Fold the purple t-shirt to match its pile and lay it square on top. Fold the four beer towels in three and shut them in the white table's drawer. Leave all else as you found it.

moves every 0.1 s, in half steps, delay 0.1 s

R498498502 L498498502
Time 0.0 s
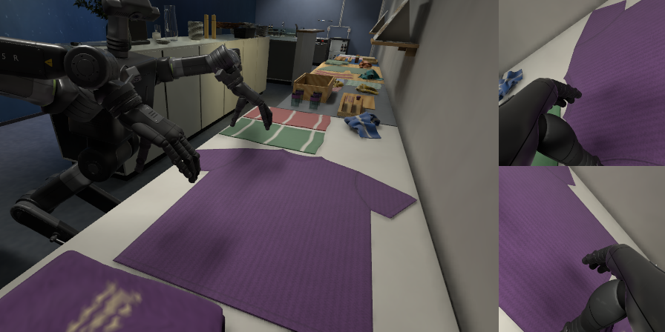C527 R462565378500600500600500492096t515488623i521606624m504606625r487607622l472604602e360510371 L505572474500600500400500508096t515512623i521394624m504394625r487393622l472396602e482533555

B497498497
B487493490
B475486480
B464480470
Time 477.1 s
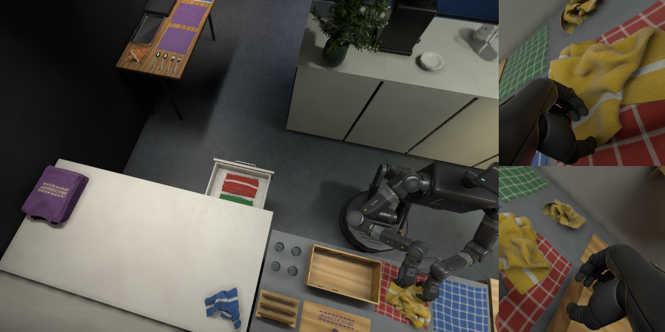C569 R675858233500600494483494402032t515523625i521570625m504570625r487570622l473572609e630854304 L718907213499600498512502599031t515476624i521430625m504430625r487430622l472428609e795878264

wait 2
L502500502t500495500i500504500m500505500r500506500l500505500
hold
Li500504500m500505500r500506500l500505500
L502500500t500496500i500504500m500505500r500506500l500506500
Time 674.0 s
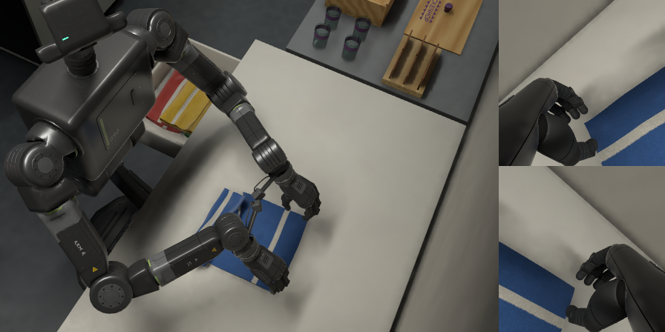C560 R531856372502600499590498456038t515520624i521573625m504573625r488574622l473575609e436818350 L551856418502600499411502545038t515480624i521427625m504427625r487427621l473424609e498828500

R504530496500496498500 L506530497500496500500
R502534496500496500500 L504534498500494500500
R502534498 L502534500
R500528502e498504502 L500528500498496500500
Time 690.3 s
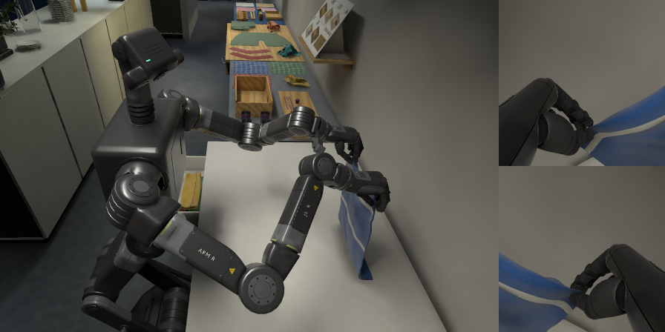C538 R587646404546589502588454503000t517538625i522552626m509552628r487547622l473549610e508655344 L585646453546589502412547496000t515464625i521449626m507451625r487453622l473451609e504661504

R461536500499498506500 L459536499499500506500
R461538500499498506500 L461536500501500507500
R459538499499500506500 L461538500e483520514
R458536501 L461536500500500504500
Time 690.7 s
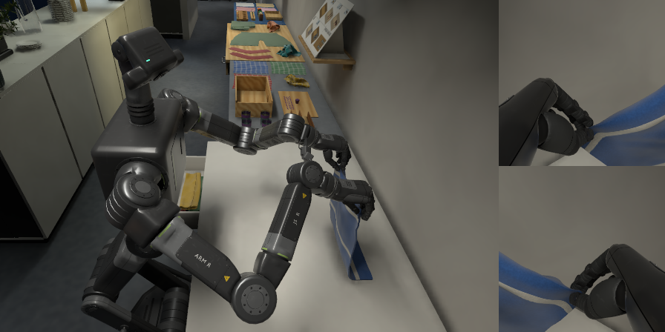C538 R579655404543590502590457504000t517538625i522552626m509552627r487547622l473549610e504660341 L576654453543590502410543496000t515464625i521449626m507451625r487453622l473451609e500667506

R458534501499500506500e482516486 L458534501499500506500
R461534500499500506500e484512486 L458534501499500508500
R461534500499500506500 L459534499499500506500
R459536499499500508500 L459536499501500507500
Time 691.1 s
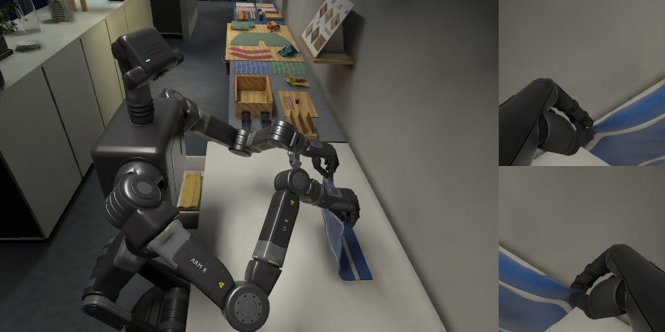C538 R570662404539592502592461504000t517537625i522552626m509552627r487547622l473549610e500664338 L568662452539592501408539496000t515464625i521450626m507451625r487453622l473451609e496671508

R459532499499500508500 L461534500501500507500
R459534499501500507500 L460534502499500508500
R461534500501500507500 L460534502499500508500i497522489
R460534502499500508500 L459532499501500507500
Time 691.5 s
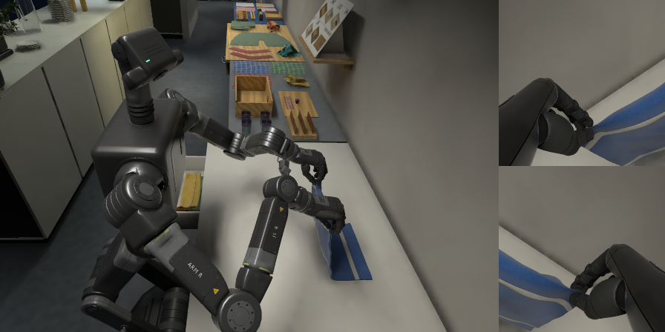C538 R562670403534594502594466504000t517537625i522552626m509552627r487547622l473549610e496668336 L560670452534594501406534496000t515464625i521450626m507451625r487453622l473451609e491676510

R460534502499500508500 L459534499501500507500
R459534499499500508500 L459534499500500509500
R460534497499500508500 L461534500499500508500
R460534497499500508500 L461534500499500506500
